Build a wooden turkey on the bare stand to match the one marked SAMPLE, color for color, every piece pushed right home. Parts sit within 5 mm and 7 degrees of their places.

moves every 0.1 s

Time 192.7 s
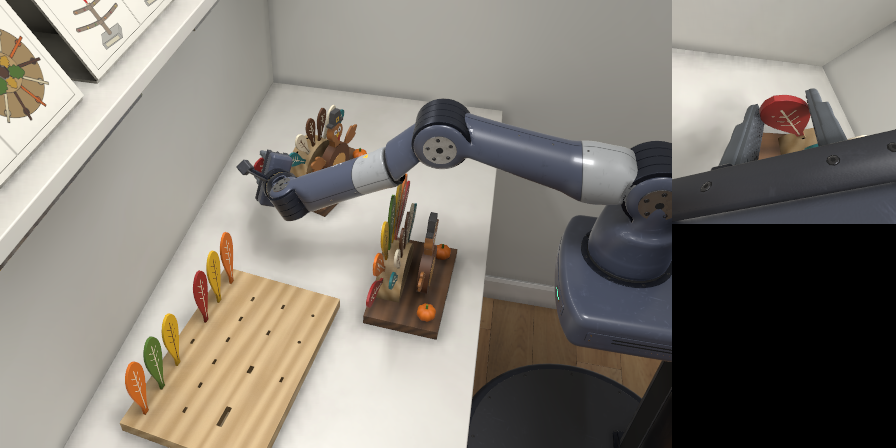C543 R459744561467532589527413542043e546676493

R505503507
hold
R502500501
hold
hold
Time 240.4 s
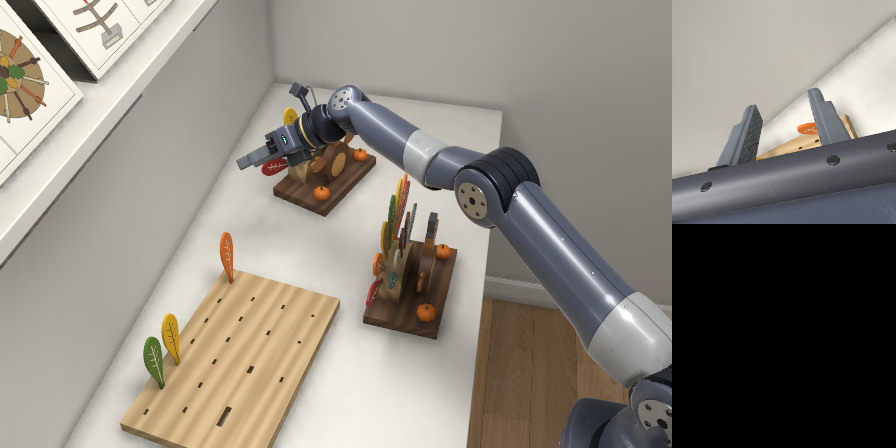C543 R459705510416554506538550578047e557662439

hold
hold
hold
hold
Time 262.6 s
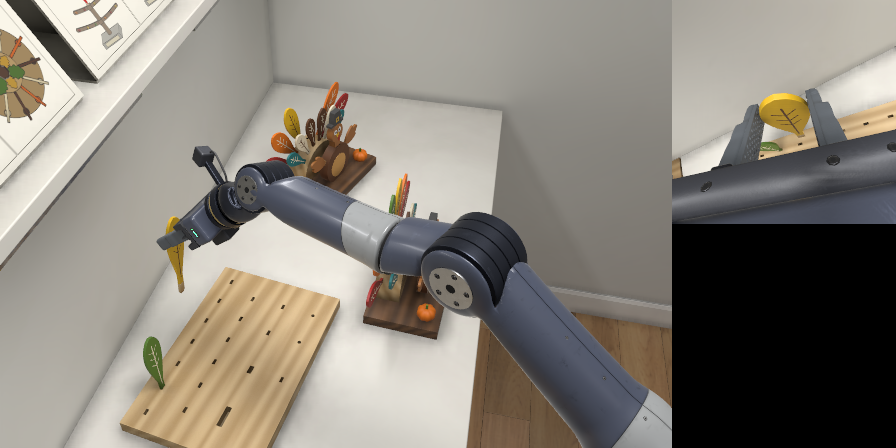C543 R435696458428564527542510590043e539645386

R527465532496502502500
R528469533496502502500
R526476531497502502500
R522483526
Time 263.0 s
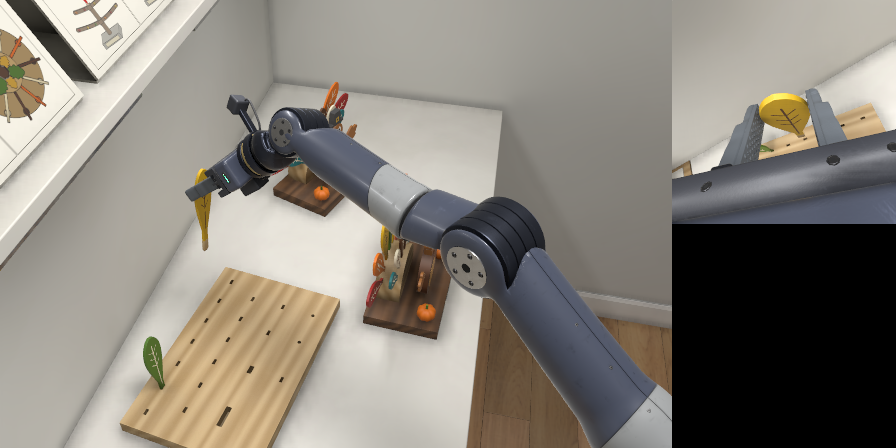C543 R446685471427564525545516588043e545645393

R516489519499501501500
R511493512
R506497505
hold
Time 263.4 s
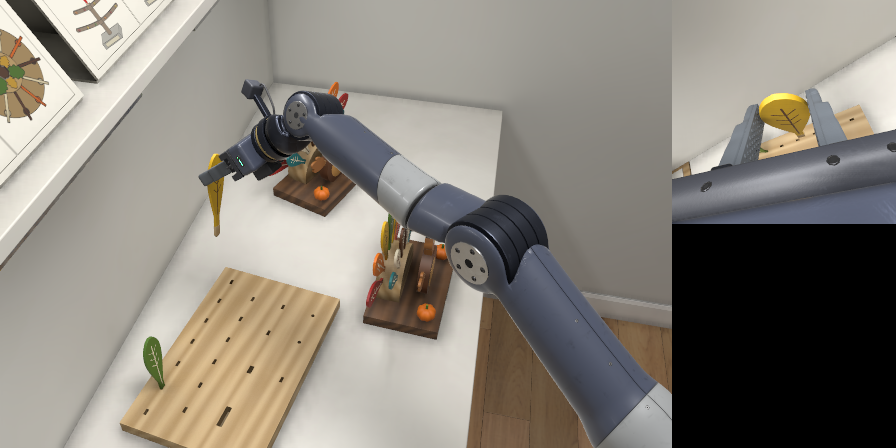C543 R450682476427563525545517588043e547648396

hold
hold
B500498500
B500493500
B500484500
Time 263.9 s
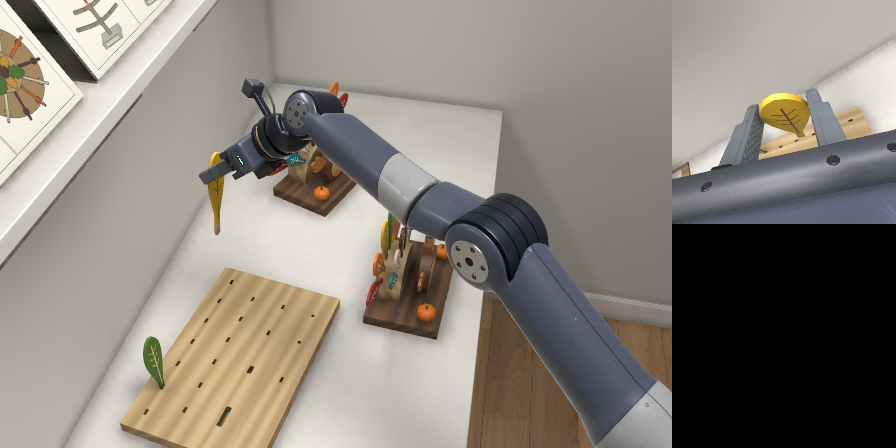C543 R450682478427563526545517588043e547647397

B500475499
B500467499
B500460499
B499453499
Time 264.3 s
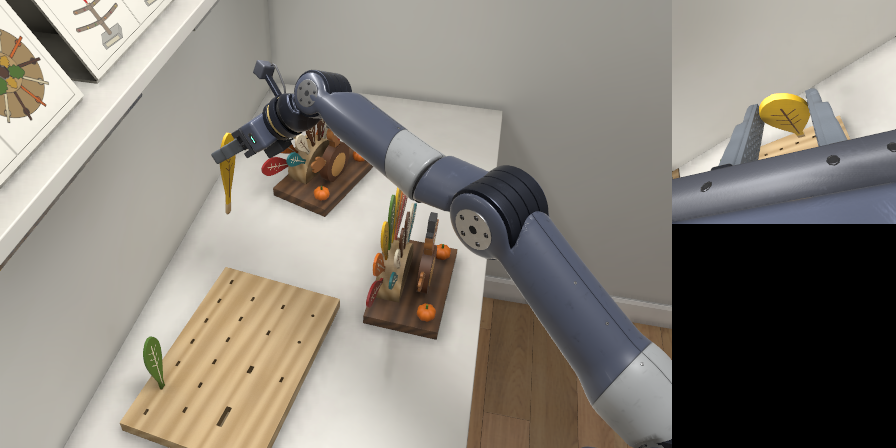C543 R454682493427563526545517588043e550647411

B499447498
B499440498
B500437498
B500433498
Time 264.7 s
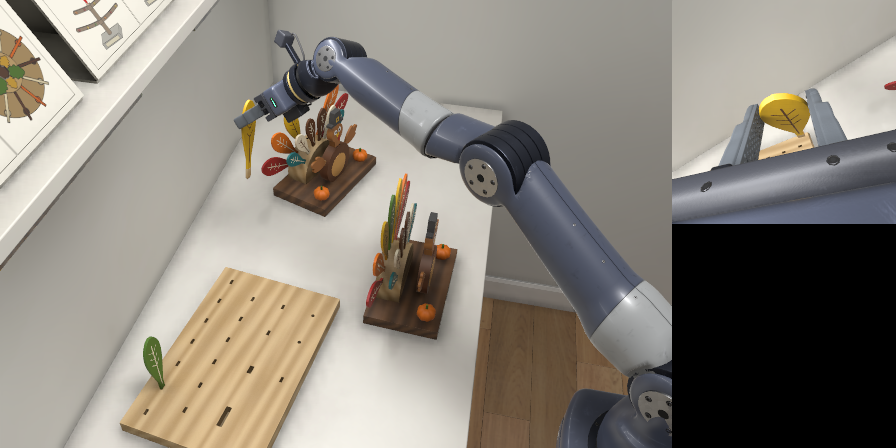C543 R461682520427563526546517587043e557647435

B500431498
B499430498
B499429498
B499431498
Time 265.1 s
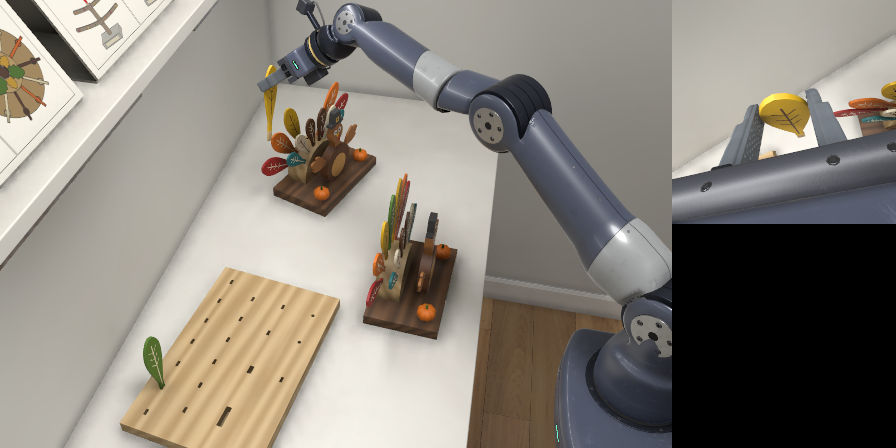C543 R469682550427563526546517587043e564647465

B500431498
B500434497
B499439498
B499444498
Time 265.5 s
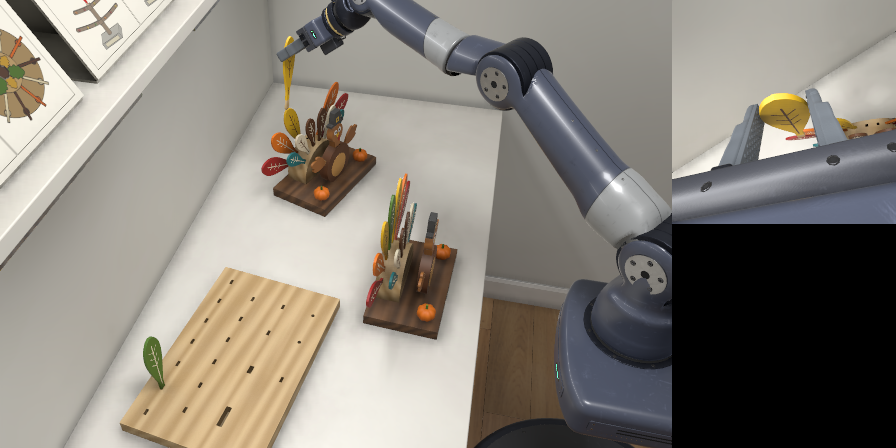C543 R476683576427563527547517587043e571648493

B500449498
B500456499
B500462499
B499469499
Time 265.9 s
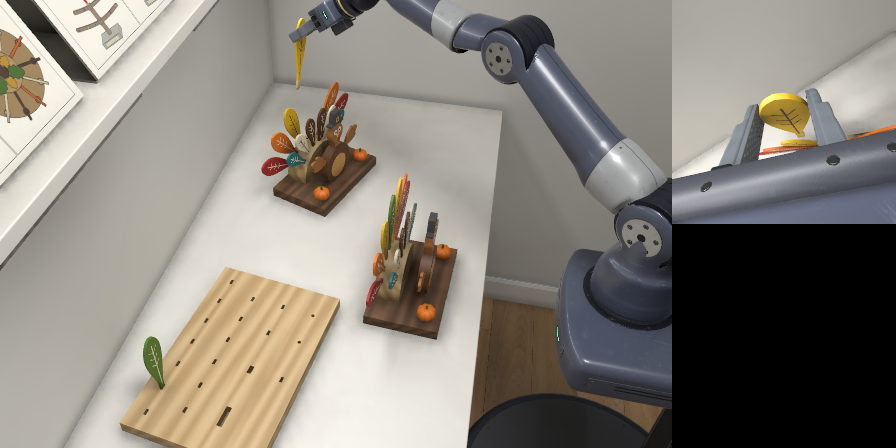C543 R482682597428563527547517586043e577647513

B500479499
B500487500
hold
hold
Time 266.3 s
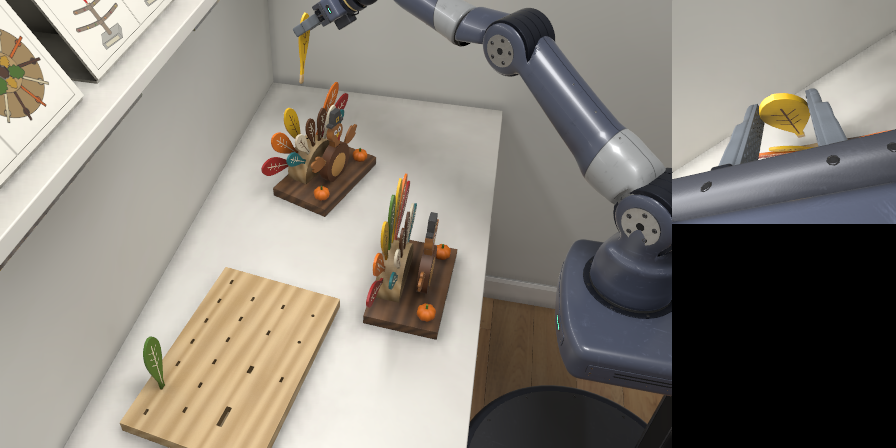C543 R483682601428563527547517586043e578647519

R501500499
R503508502499500501500
R506519506498501501500
R510531510497502502500
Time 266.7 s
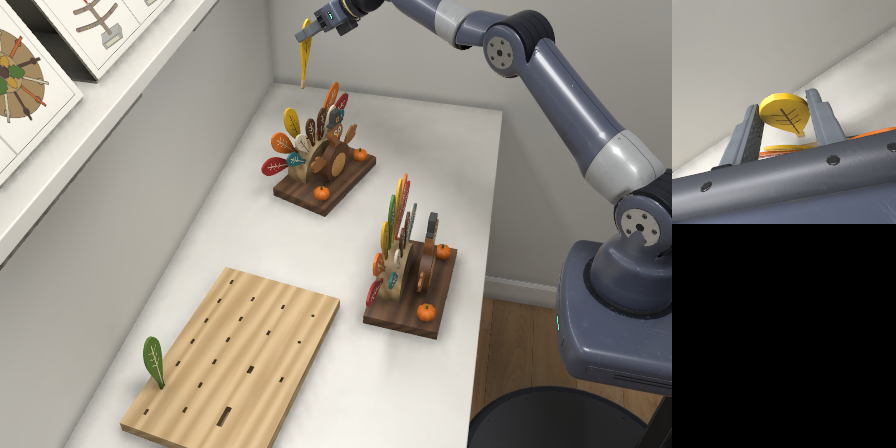C543 R484688603427563527548519586043e579648520

R512542513495503503500
R513548515493504504500
R512548515493504504500
R511543513495503504500
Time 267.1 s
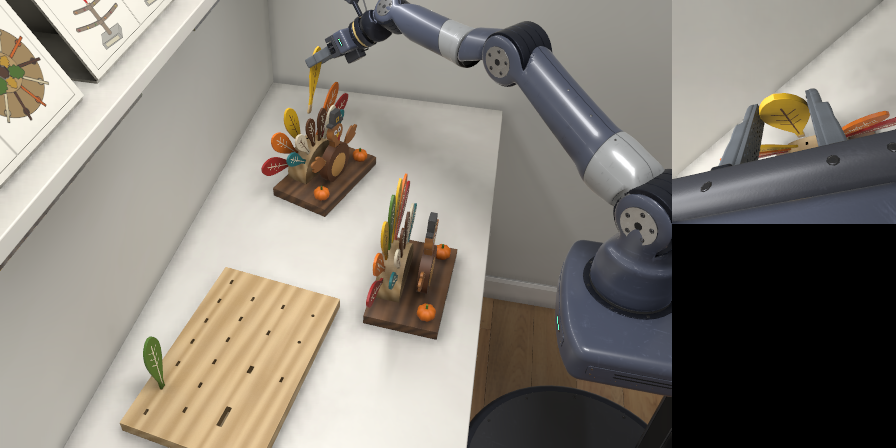C543 R489709610425562525551530581043e580656525

R509536509496502503500
R507526505497502502500
R504516502
R502506500
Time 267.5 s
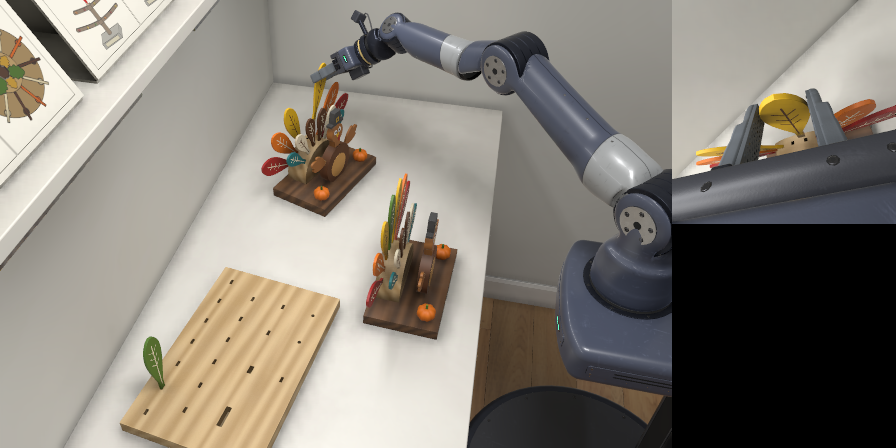C543 R492719612424560524552534578043e581663529

hold
R501499499
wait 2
R501502497
R502505495
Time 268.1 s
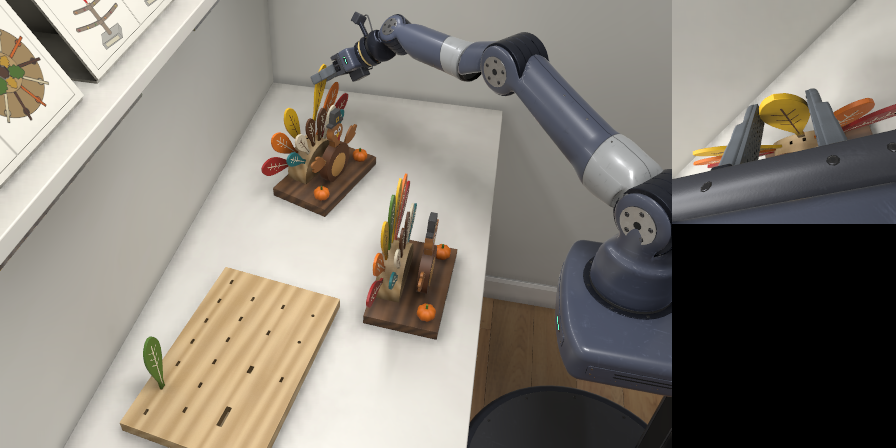C543 R492720612424560524552534578043e581663529

R501506495
R500507496
R499507496
R499506497
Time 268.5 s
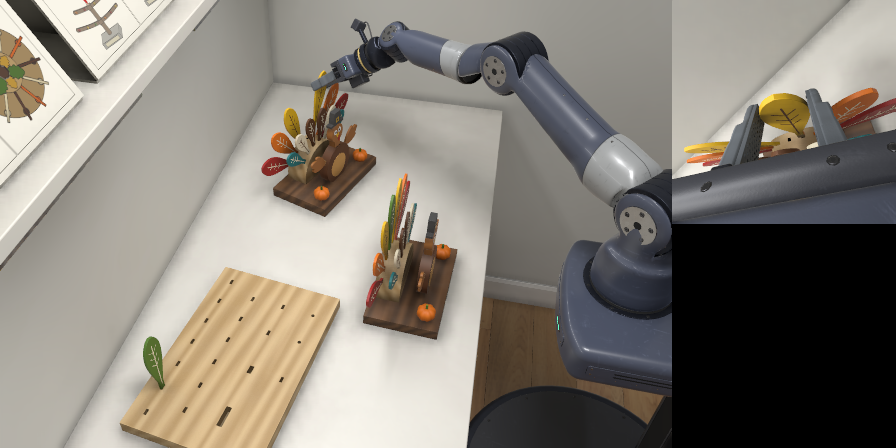C543 R492723610424560524552534579043e581663528

R500504498
hold
hold
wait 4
R501498500
